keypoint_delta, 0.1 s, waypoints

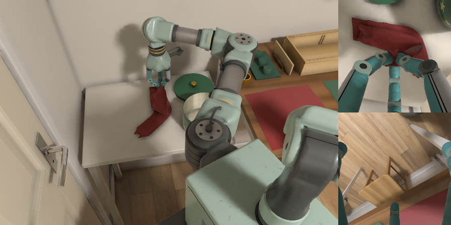R 434 730 400, 0 100 0, -50 0 87, 142, tips 0 -82 147, 71 41 147, -71 41 147. L -66 758 813, 0 100 0, 83 0 -55, 3, tips 0 8 148, 8 -6 148, -9 -5 146. Base. Camera 884, -3 75 66, 100 4 0

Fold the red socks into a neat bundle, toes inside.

R499500499501500501501499501 L500488505507499494494499504t500481489i476515483m520511487 B500500500
